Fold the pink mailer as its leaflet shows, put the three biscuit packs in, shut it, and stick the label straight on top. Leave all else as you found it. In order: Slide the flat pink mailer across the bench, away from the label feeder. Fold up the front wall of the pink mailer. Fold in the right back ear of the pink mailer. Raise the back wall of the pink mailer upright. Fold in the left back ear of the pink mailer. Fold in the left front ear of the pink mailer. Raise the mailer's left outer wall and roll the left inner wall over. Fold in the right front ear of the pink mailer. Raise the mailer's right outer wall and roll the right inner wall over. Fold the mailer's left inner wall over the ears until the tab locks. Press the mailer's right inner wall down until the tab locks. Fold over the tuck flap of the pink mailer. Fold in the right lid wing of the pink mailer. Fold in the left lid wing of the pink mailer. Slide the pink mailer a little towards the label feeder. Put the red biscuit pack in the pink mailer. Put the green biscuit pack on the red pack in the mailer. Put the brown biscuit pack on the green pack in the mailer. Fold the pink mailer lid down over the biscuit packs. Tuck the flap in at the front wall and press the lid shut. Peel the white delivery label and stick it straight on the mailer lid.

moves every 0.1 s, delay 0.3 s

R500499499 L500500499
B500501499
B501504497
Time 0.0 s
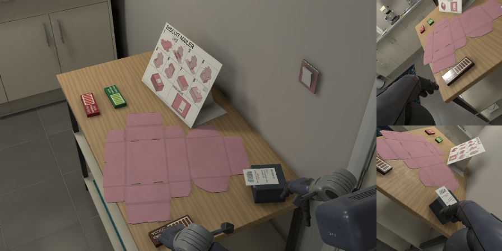C540 R582769472500600500457500590096t515488623i521606624m504606625r487607622l472604602e642776433 L498770434500600500543500410096t515512623i521394624m504394625r487393622l472396602e564765392

B502507495
B502511492
L498500498 B503515490
B504519487
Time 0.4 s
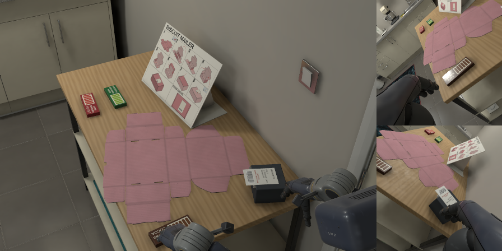C540 R582769472500600500458500591096t515488623i521606624m504606625r487607622l472604602e641776433 L497770434500600500543500410096t515512623i521394624m504394625r487393622l472396602e563765391

B504523484
B505526482
B506529479
B507532477
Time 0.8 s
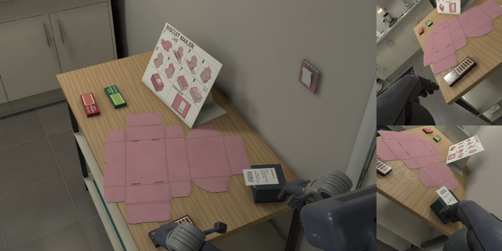C540 R579768470500600500461500592096t515488623i521606624m504606625r487607622l472604602e638776430 L493771435500600500539500408096t515512623i521394624m504394625r487393622l472396602e558765391

R499500499 B507536475
B508539472
B509542470
B510545468
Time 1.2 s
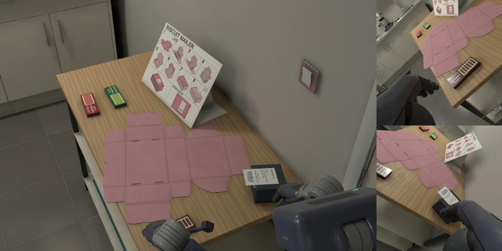C540 R573768467500600500467500594096t515488623i521606624m504606625r487607622l472604602e630776423 L485771438500600500533500406096t515512623i521394624m504394625r487393622l472396602e548765389

B510548466
B511551464
B512553462
B512556460
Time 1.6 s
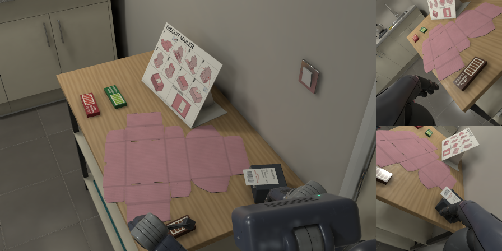C540 R565769463500600500476500597096t515488623i521606624m504606625r487607622l472604602e618776415 L475771443500600500524500403096t515512623i521394624m504394625r487393622l472396602e533765389

B513558459
B513560457
B514562456
B514564455
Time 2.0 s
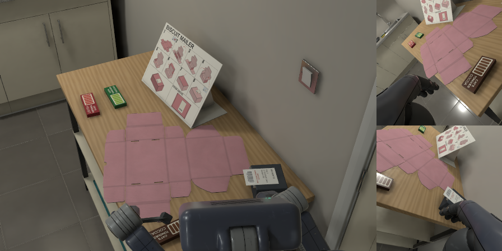C540 R554769460500600500488500599096t515488623i521606624m504606625r487607622l472604602e601776406 L462771451500600500512500401096t515512623i521394624m504394625r487393622l472396602e514765389

B515566453
B516568452
B516569451
B516569450
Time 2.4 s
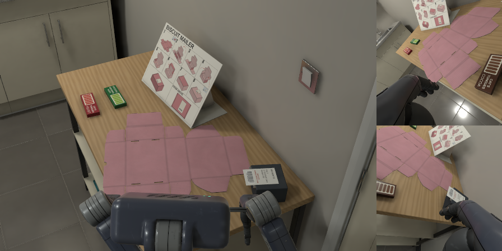C540 R542769458500600500502500600096t515488623i521606624m504606625r487607622l472604602e581776397 L449771461500600500498500400096t515512623i521394624m504394625r487393622l472396602e492765393

B516570450
B517572449
B517572448
B517572448
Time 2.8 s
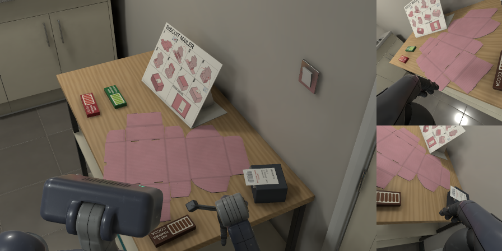C540 R527769457500600500517500599096t515488623i521606624m504606625r487607622l472604602e557776392 L436771475500600500483500401096t515512623i521394624m504394625r487393622l472396602e469765401

B517573449
B517573448
B517573448
B516572449
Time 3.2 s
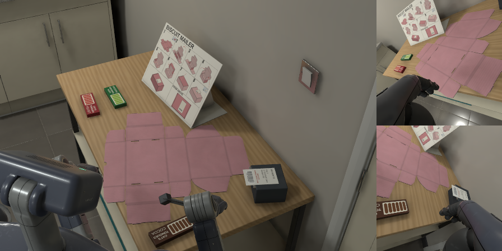C540 R512769459500600500532500595096t515488623i521606624m504606625r487607622l472604602e532776390 L426771491500600500468500405096t515512623i521394624m504394625r487393622l472396602e446765413

B516572449
B517571449
B517570450
B516569451
